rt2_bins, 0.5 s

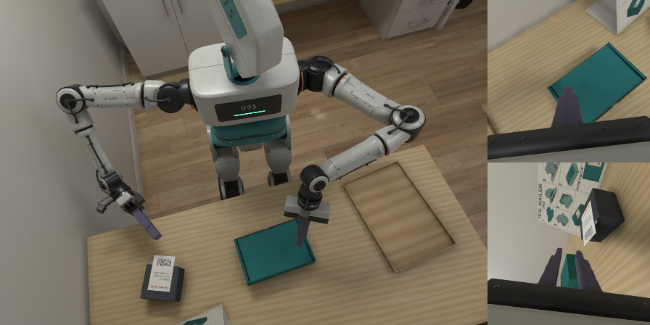R 432 -377 138, 81 56 -17, -14 -10 -99, 30. L 527 98 150, 47 -17 -87, -34 -94 0, 0. Base. Camera 709 -34 1174, -43 -1 -90, 14 99 -7

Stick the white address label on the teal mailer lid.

0 127 124 126 127 128 124 195 128 128 128 128 128 128 255 128 128 128
